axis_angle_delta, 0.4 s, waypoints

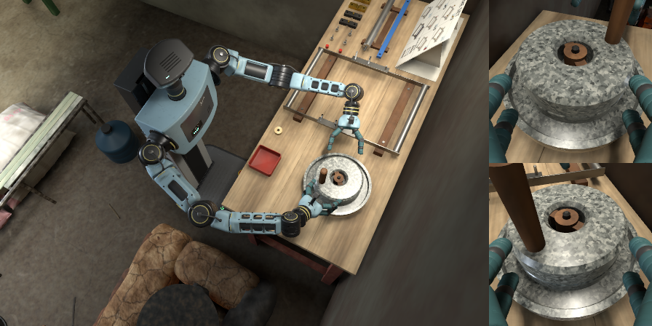R 665 -38 938, 23 83 -50, 96 -27 0, 104, tips 19 -60 131, 19 60 131, -19 60 131, -19 -60 131. L 663 173 939, 24 -83 -50, -96 -28 0, 104, tips 19 60 131, 19 -60 131, -19 -60 131, -19 60 131. Base. Camera 741 -517 2278, -28 32 -91, 88 47 -11

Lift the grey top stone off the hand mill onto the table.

right position: 0.1 1.8 -3.0; rotation: -0.69 -0.17 -0.70 0.1; thumb: 0.0 0.0 0.0; index: 0.0 0.1 -0.1; middle: 0.0 0.1 0.0; ring: 0.0 -0.1 -0.1
left position: 0.2 -2.3 -3.0; rotation: 0.37 0.42 0.83 0.1; gripper: 10.4; thumb: 0.0 0.0 0.0; index: 0.0 -0.1 0.1; middle: 0.0 -0.1 0.1; ring: 0.0 0.1 0.1
base: 0.0 0.0 0.0
